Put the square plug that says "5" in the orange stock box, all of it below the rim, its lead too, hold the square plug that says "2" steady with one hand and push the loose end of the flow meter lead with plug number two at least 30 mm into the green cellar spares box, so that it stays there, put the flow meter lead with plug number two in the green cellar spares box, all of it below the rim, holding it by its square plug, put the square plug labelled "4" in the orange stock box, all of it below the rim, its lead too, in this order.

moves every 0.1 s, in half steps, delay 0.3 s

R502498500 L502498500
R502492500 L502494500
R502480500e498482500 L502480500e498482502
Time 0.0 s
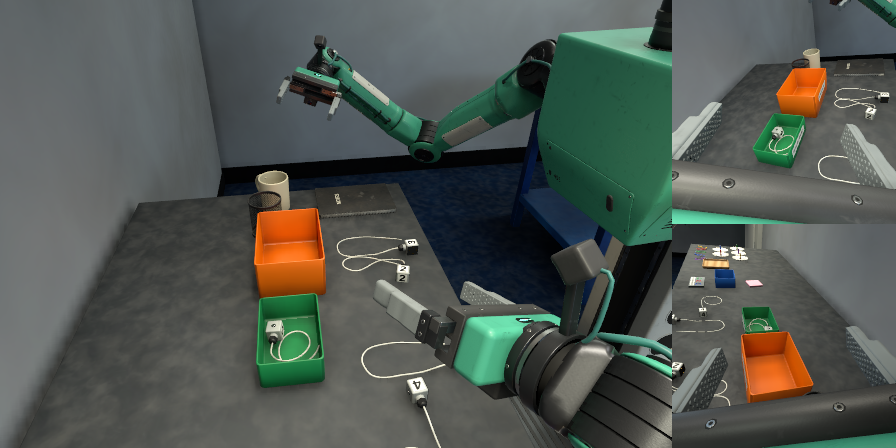C533 R481583499480520404406470513110e567628555 L521579337452521585584537539110e615631301

R502462500e498464498 L504462501e498464502
R504450501e496452499 L504450501e498452500
R504446499e494452501 L504446501e495452497
R502450498e494456499 L502452498e494456499
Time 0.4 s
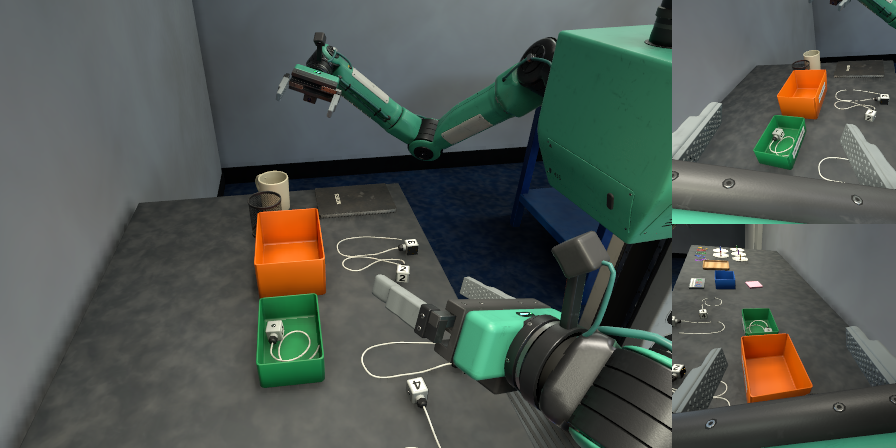C533 R481580499480520404406470513110e566627555 L521576337452521585584537539110e614629301

R502458500e498460498 L502460498e498460502
R502464500e500462498 L502464500e500462502
R502474500e503468496 L502472500e503468505
hold
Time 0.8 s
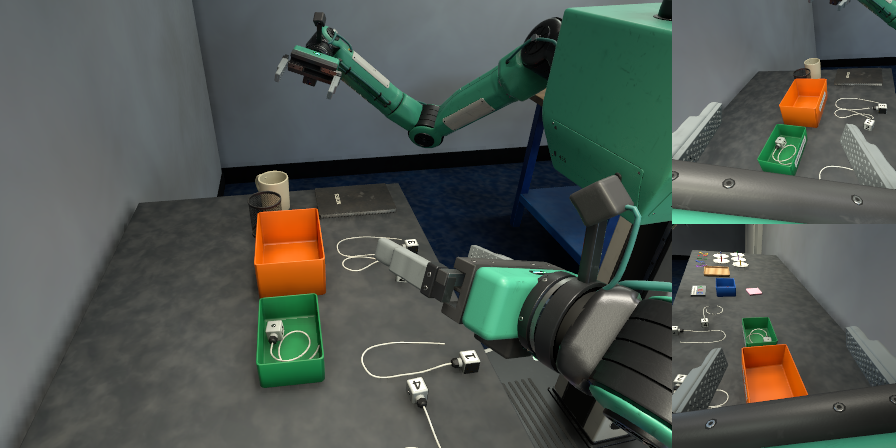C533 R481569499480520404406470513110e566617555 L521566337452521585584537539110e614619301

L502498500
hold
hold
hold
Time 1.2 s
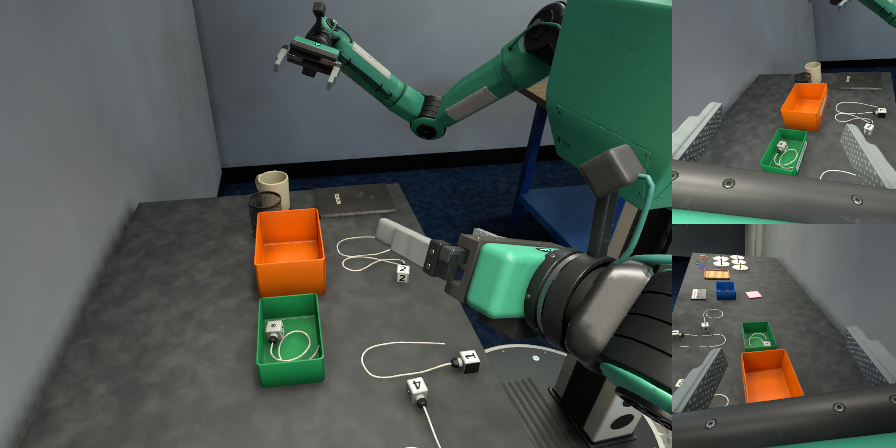C533 R481566499480520404406470513110e567611554 L521562337452521585584537539110e615613301

L489516516499490494460
L470538535498480487460
L457554550500472482460
L451564559499466477460
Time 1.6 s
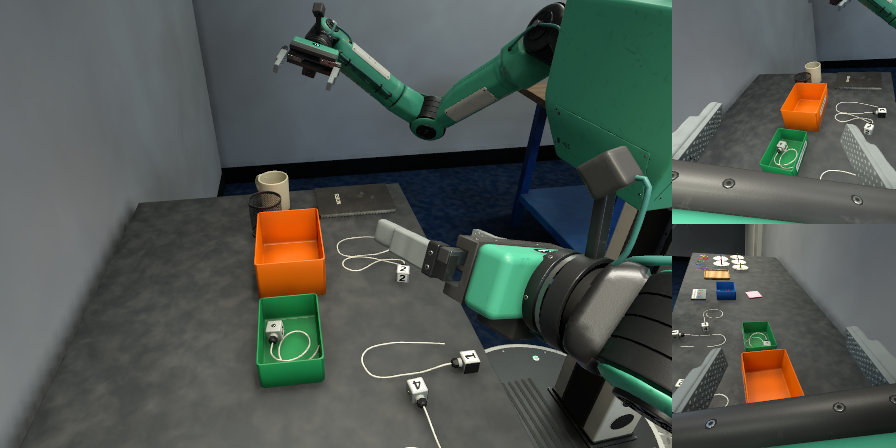C533 R481565499480520404406470513110e567611555 L521562338451521585584536540110e615613301

L449568561499464477474e493520523
L447568561499464477500e481522531
L447570561499464477500e472522535
L447570561497462475500e465522542
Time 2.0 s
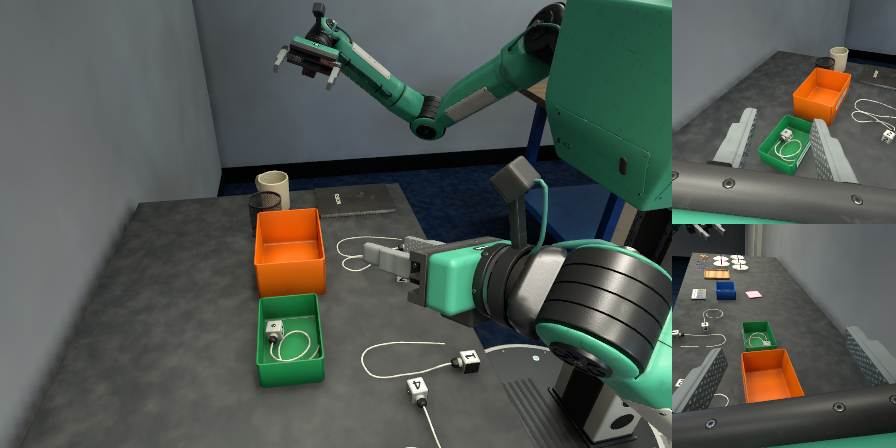C533 R481566499480520404406470513110e567611555 L511575349438531572578525557044e616616304

L449570561497462475500e454526554
L449568561499462477500
L449570559499462477500
L451570559499464475500
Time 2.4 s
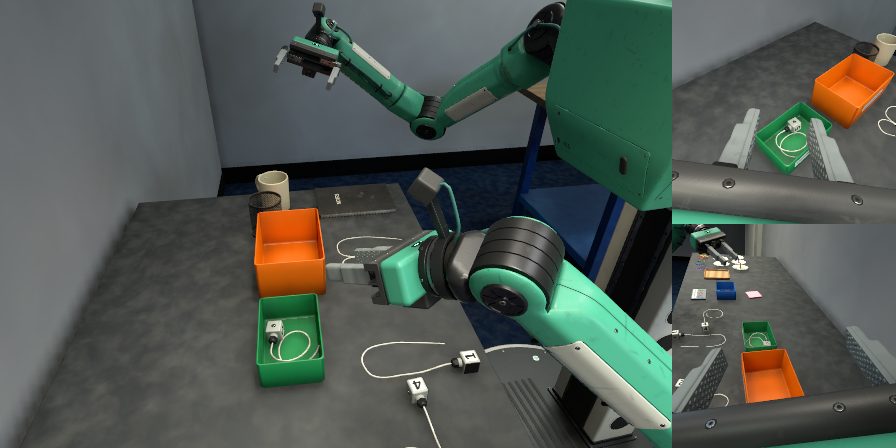C533 R481565499480520404406470513110e567611555 L499590362428543554564513576044e611621311

L451570559497464475500
L451570561497462475500
L453568560499462477500
L455568560499464477500e441492568
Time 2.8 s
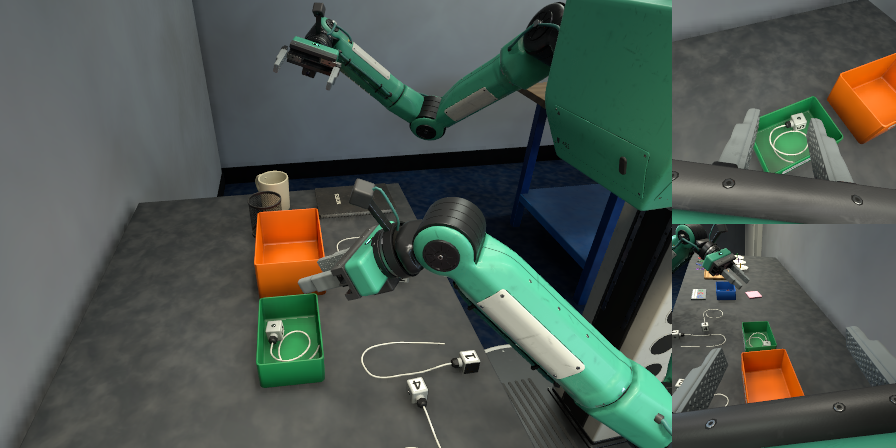C533 R481566499480520404406470513110e567611555 L488606375425557533543504590044e601627326

L455568558497464475500e428462524
L459564553497466477500e419440498
L468552538498472481500e433444497
L478536526500480488500e452460506
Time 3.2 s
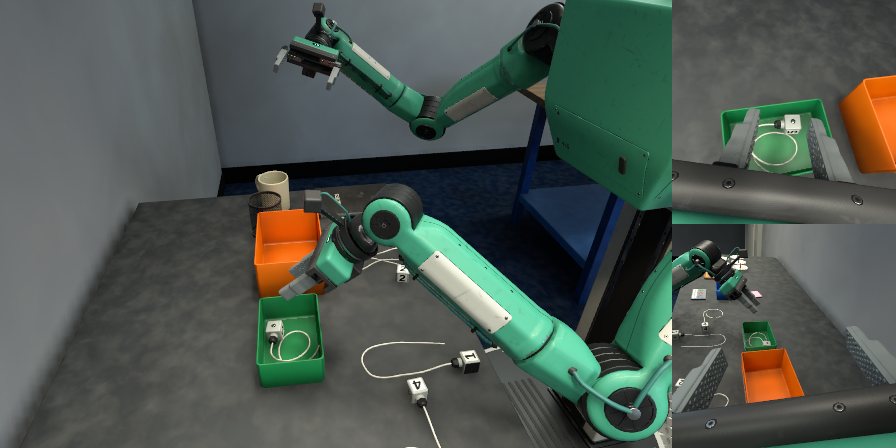C533 R481566500480520404406470513110e567611555 L477621388430570513518500598044e589628343

L491518514501490494500e474480507
Le491492504
hold
hold
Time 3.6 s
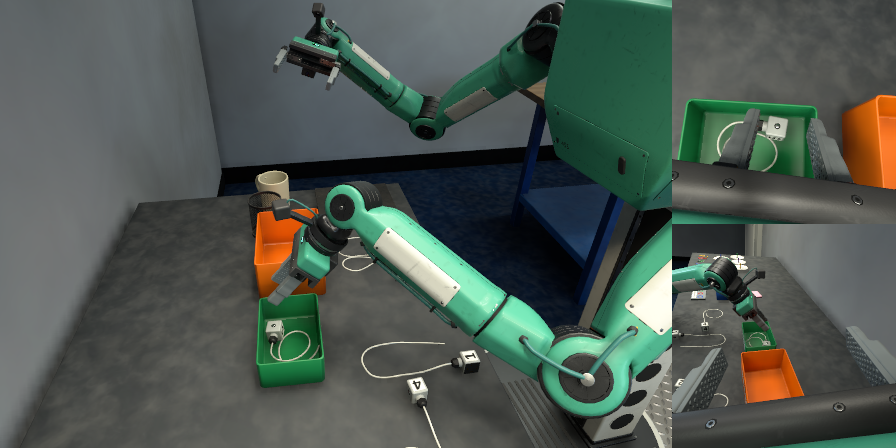C533 R481566500480520404406470513110e567611555 L470632397438578499499500600044e576618343

hold
L502498498
L505496497
hold
hold
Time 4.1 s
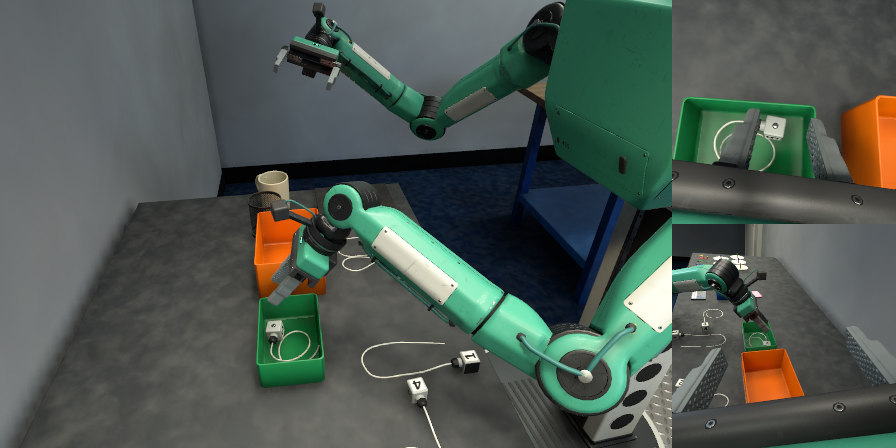C533 R481566500480520404406470513110e567611555 L470632397438578499499500600044e575617344

hold
L505522497500502500500e497492483
L507550497e499484465
L507566493500504500500e500480459
L509568494e499480465
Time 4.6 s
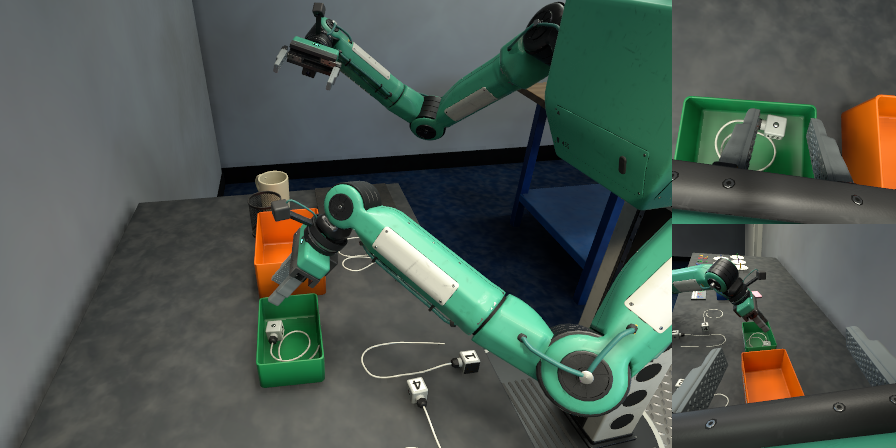C533 R481566500480520404406470513110e567611555 L471632397438578500499500600044e575617343

L507560495500504500500e502492482
L500546498e504504499
L496536499
L496530499
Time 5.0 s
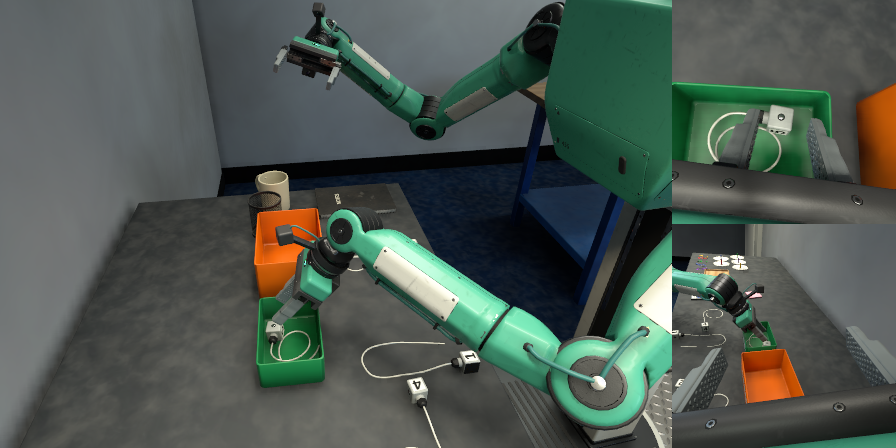C533 R481565499480520404406470513110e567611555 L472644396438578501501500600044e575614335

L498516500
hold
hold
L502498498500500500460
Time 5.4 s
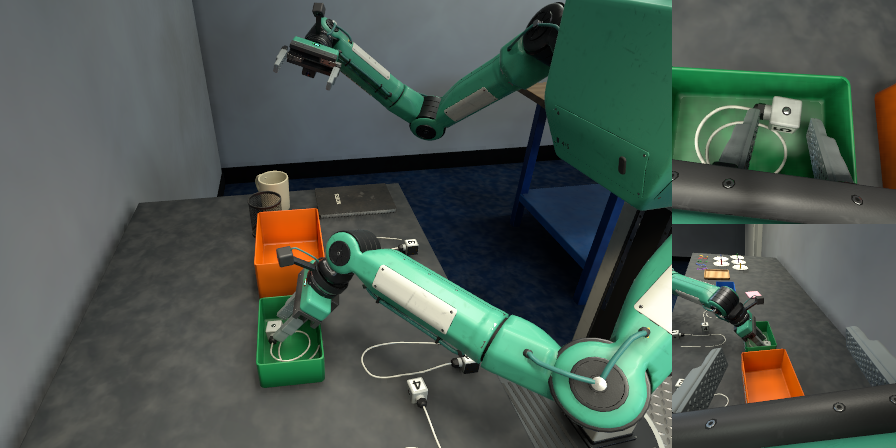C533 R481566500480520404406470513110e567611555 L471653396438579501502500600044e576615336

L502498498500500500460
L502498498500500500460
L502498498500500500472
hold
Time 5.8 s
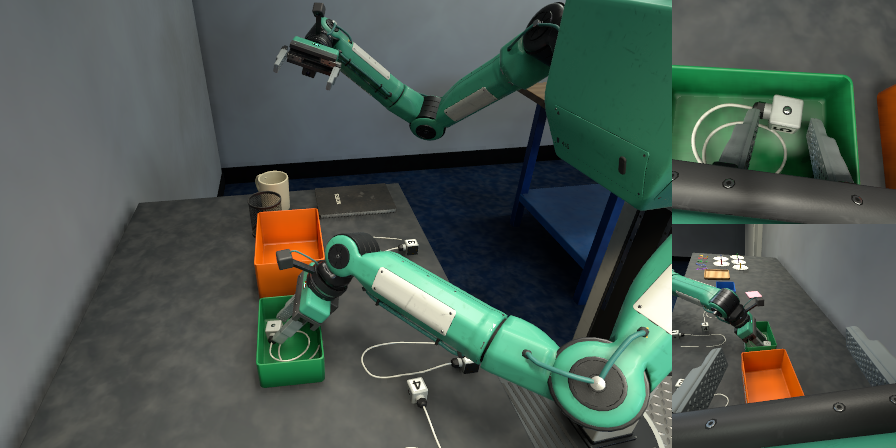C533 R481566500480520404406470513110e567611555 L471654396438579501503500600044e576615336

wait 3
L502486498
L502474498
L502458498
L502448498500498500500
L502434498
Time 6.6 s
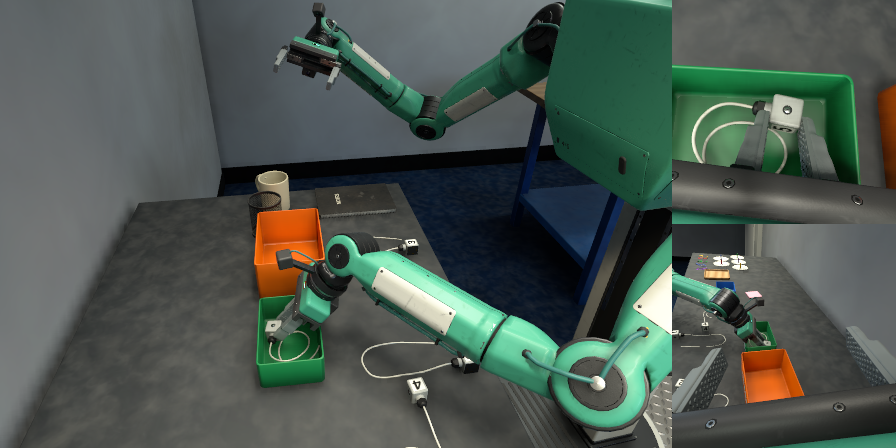C533 R481566500480520404406470513110e567611555 L471653396438579501503500600027e576615336

L502422498500496498500
L502408500500496498500e462446484
L504398503500494498500e456436485
L503392505501492496500
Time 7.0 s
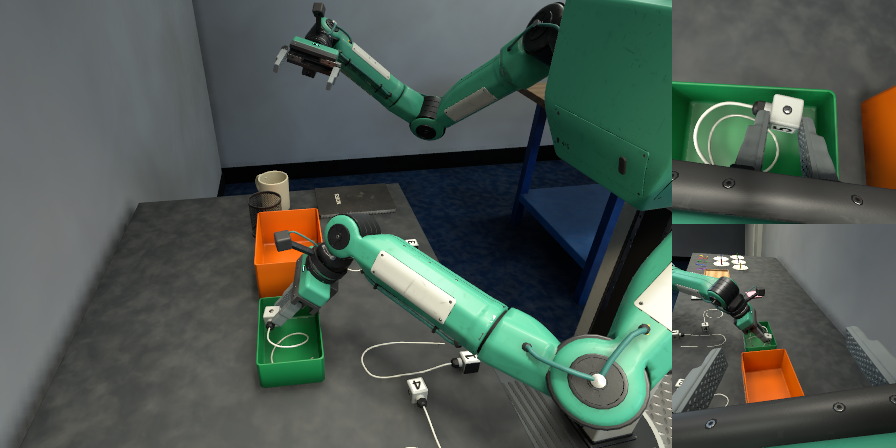C533 R481566500480520404406470513110e567611555 L471643396438579501502500600027e574612334

L502392509501490494500
L501396515501490494500
L503404523501490496500e451432519
L501412533501488496500e448424524
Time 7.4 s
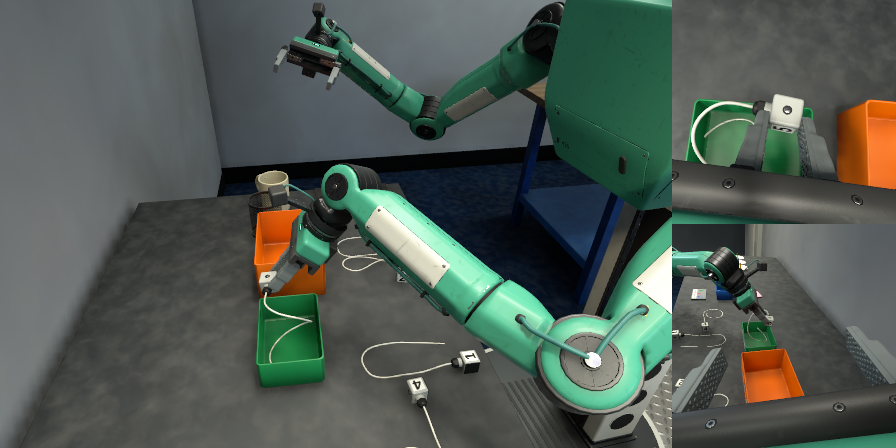C533 R481566499480520404406470513110e567611555 L471622397440580498497500600027e566601332

L501422545501488496500e448420534
L500438559501488494500e450418543
L499450567499488494500e456426554
L498464579501488496500e460432567
